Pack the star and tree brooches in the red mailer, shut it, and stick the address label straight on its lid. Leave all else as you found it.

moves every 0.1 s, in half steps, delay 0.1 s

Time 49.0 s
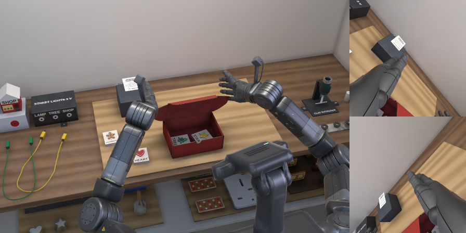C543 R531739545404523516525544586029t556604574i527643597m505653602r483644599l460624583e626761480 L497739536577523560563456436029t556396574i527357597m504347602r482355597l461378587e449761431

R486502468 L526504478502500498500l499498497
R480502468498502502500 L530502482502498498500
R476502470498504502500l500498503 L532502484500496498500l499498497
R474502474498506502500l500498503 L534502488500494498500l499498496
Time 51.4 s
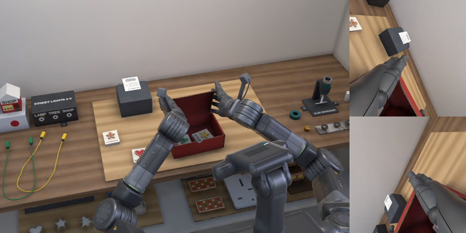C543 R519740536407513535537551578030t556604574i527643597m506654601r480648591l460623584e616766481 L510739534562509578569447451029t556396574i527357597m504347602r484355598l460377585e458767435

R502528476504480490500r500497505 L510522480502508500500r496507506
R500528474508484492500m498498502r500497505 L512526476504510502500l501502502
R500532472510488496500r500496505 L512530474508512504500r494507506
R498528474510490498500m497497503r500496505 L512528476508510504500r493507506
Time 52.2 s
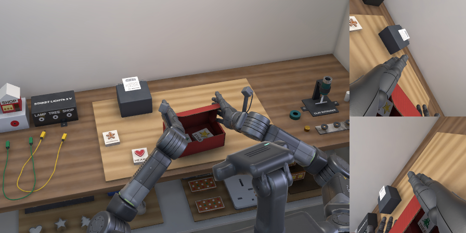C543 R522748529405517526531540586030t555604574i527644596m505655600r482647595l460623585e624770477 L512746527567509573569456442029t556396574i527357597m504347602r486358600l461378586e454774429

R490502496m498496504 L506506498r490505504
Rt501500500m498497504r500495505 Lr489505504l500500501
Ri500500501m497496504 Ll500500499
Rt499500500m497497504r500495505 Lr488504504l500501500
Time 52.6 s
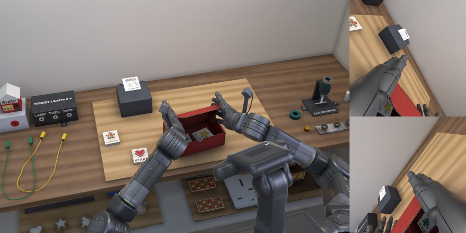C543 R522748529405517526531540586030t556604574i527644596m505654602r482645596l460623585e624771477 L512746527568509573569457442029t556396574i527357597m504347602r485357599l460378586e454774429

Rt499500500r500495505 Ll500500499
Ri500498502m497497503r500495506 L506504498498504496500r488504504
R494502492500492500500i500497503m498497503 L506506494500508500500r489503503
R496504486504488498500 L504508486500512504500r489504503l501498497e492508490
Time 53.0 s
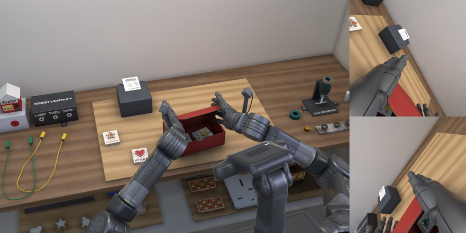C543 R522749528405518526531539587029t555604574i527642598m504653603r483644598l460623585e624771477 L512746527568510572569458441029t556396574i527357597m504347602r481355597l460379588e453774428

R502506478508484494500i500501498m498498503r500497504 L504512478500518512500r490503502
R506506472510480490500 L504512472502524520500r493505504l500498496
R510506472512478488500m498498503 L506512466504528524500r494504504l500498496
R510508472514476486500m499498502r500497503 L504512466504530526500r496503502l499497496
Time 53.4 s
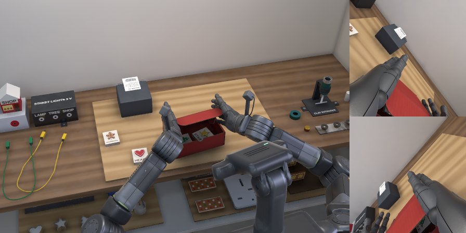C543 R523750524404523517524532592029t555604574i527643597m503653602r482644599l460623585e630770476 L513749522575519564566468432029t556396574i527357597m504347602r474357599l461379588e448773425

R512512474516476486500m499499501 L502516468504530528500r498502502l499498497
R514516476518476484500m500499501r501498502 L498518472504528528500r500502501
R514520478520474480500m500498502 L496522474506526528500r501501501
R514524482520474478500m501499501r502499501 L494524476508526528500r502500500
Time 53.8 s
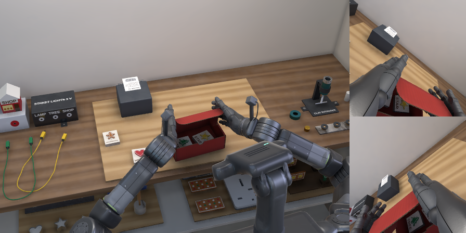C543 R526754520406532506513518597029t555604574i527643596m503653603r481643600l460623585e637768473 L513754517580533550557482420029t556396574i527357597m504347602r474359601l460379588e441770420

R514524482520474478500 L494526476508526530500r503499499
R514524484520474478500 L494526478506526530500r503499498
R516522486520474476500r502500500 L492524480506524530500r503498497
R518520490520476476500r501500499 L492522482506522528500r503498496
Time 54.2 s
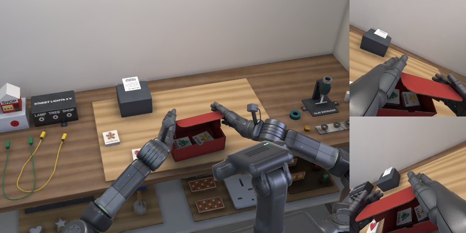C543 R530759517412546496498504600030t555604574i527643596m504653602r482643600l460623585e643764471 L512759512579547539545497411029t556396574i527357597m504347602r478359602l460379588e436766416

R520518492518474474500r501501499 L490520484506520528500r503496494
R522516496518474474500r501501499 L488520486506518528500r504495493
R524514498516474474500i500499501r500501499 L488520488506518528500r504494492
R524514498516476474500i500499502r499501499 L488518488506516528500r501496495
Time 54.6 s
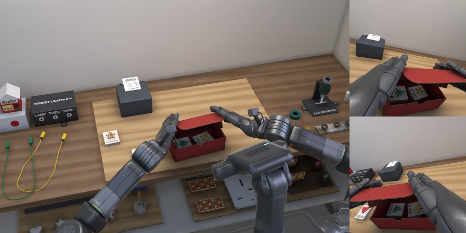C543 R534764516422562489480494598029t556604574i527643596m504653602r483644598l460623585e647759470 L509764509574560531533508406029t556396574i527357597m504347602r483357600l460379588e433763414

R522514498516476474500i500500501 L490518488504516528500
R522512502516474474500 L490516488504514526500r499498498
R520508508514474474500m500500499 L490514490504512522500
R516504514512472474500i500500499m500501499 L492512492504510518500
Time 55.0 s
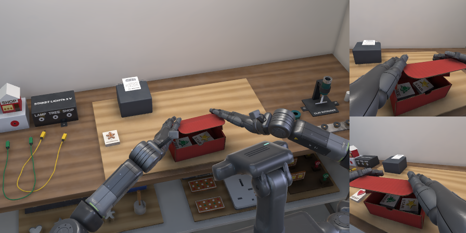C543 R539767517436575484463489592029t556604574i527643597m504652603r482645597l460623585e649756471 L507768507565572526522515404029t556396574i527357597m504347602r483355598l460379588e432760413

R512498518510472474500i500500499 L494508494502508514500r499498497
R512496524510472474500 L494504496502506510500r499499498
R512492528508472472500 L496504496502504508500t499500501r500500499
R510494528508470472500 L496504496502504508500r500502502
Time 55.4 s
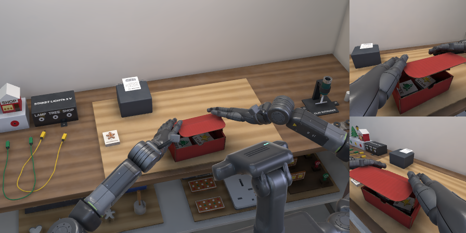C543 R542767521454586478444491583030t556604574i527643596m504654602r482645597l460623585e644752474 L506770507560576525516518403029t556396574i527357597m504347602r482354595l460379588e431759412

R508492528508470472500 L496504496502504508500
R506494528508472474500 L496504496502504508500t499500501
R498498526508476478500 L496504496502502506500
R480510528506480482500 L496502496500502506500
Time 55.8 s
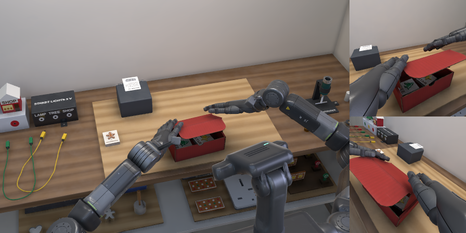C543 R544767527474593476429499570030t556604574i527643596m504654602r482645597l460623585e635748479 L505771506557579524513521403030t556396575i527357597m504347602r482355598l460379587e431758412

R450526530506486488500 Lt499500500
R424538530506494494500 L490492498
R414546526506498498500 L474476494
R424542520506500502500 L460460486500500504500
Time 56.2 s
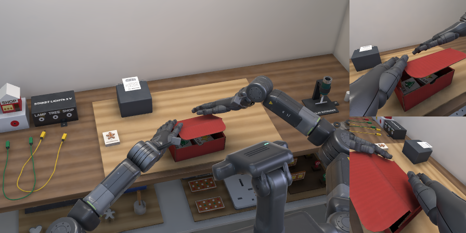C543 R532774533481595477425501566030t556604574i527643596m504654602r482645597l460623585e621748483 L503770506555580524512520403030t556396575i527357597m504347602r482355598l460379587e430757411

R448532508508500502500 L458448470494498510500t499500500
R472522498508502504500t501500500 L468446454488498518500
R490512494506502502500 L490452438482496526500t500499500
R498506496504500502500 L510464430478496532500t501500500
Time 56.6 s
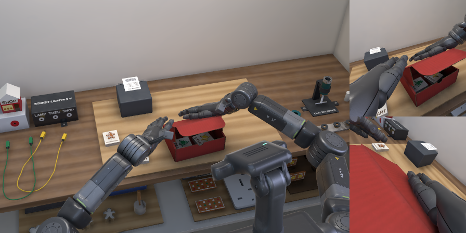C543 R524779534479596481425497566030t556604574i527643596m504654602r482645597l460623585e616751484 L496761498546587519512515402030t555396575i527357597m504347602r482355598l460379587e427748408

R500502498t499500500 L524474428476498536500
L528480430476500536500
Rt499500501 L530486434476502536500
Rt499500501 L532490442474502534500
